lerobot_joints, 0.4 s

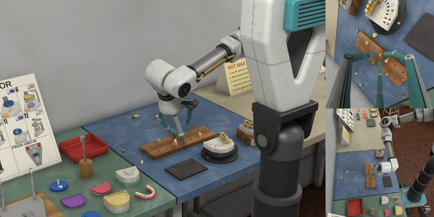R joints 65 18 -107 104 49 -100 1, 491 -69 58, 21 -42 -88, -1 90 -43, 27, tips 0 -20 200, 17 10 199, -17 10 199. Torso joints 515. Base. Camera -753 878 869, 74 -52 -42, -58 -82 -1
{"j1.pos": 65.2, "j2.pos": 17.7, "j3.pos": -106.8, "j4.pos": 103.6, "j5.pos": 49.4, "j6.pos": -100.2, "j7.pos": 1.3, "grip.pos": 15, "thumb_x.pos": 0.0, "thumb_y.pos": -20.0, "thumb_z.pos": 199.7, "index_x.pos": 17.2, "index_y.pos": 9.7, "index_z.pos": 199.4, "middle_x.pos": -17.2, "middle_y.pos": 10.0, "middle_z.pos": 199.3, "t1.pos": 515.5, "forward.pos": 0.0, "left.pos": 0.0, "turn_left.pos": 0.0}

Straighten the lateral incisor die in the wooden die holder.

{"j1.pos": 64.5, "j2.pos": 18.0, "j3.pos": -108.0, "j4.pos": 101.9, "j5.pos": 48.0, "j6.pos": -98.5, "j7.pos": 0.0, "grip.pos": 16, "thumb_x.pos": 0.0, "thumb_y.pos": -20.4, "thumb_z.pos": 199.1, "index_x.pos": 17.0, "index_y.pos": 10.4, "index_z.pos": 199.4, "middle_x.pos": -17.4, "middle_y.pos": 10.1, "middle_z.pos": 199.3, "t1.pos": 515.5, "forward.pos": 0.0, "left.pos": -0.1, "turn_left.pos": 0.0}
